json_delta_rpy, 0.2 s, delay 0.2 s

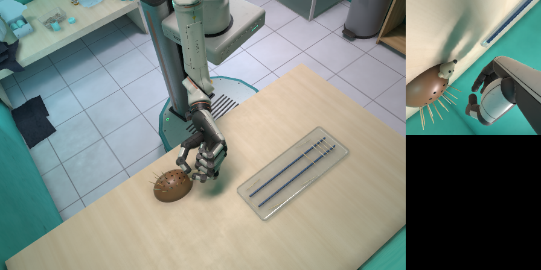R 438 -514 107, 19 -98 -1, 93 19 -33, 0, tips 24 52 155, 26 82 156, 8 61 105, -14 57 94, -30 55 84. Base. Camera 821 -728 954, -44 34 -83, 73 68 -11

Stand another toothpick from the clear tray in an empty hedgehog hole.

{"arm": {"position": {"x": 6.5, "y": 10.6, "z": 0.5}, "rotation": {"roll": 0.0, "pitch": 0.8, "yaw": 8.3}, "index": {"index_x": 1.1, "index_y": -1.0, "index_z": 0.1}}}
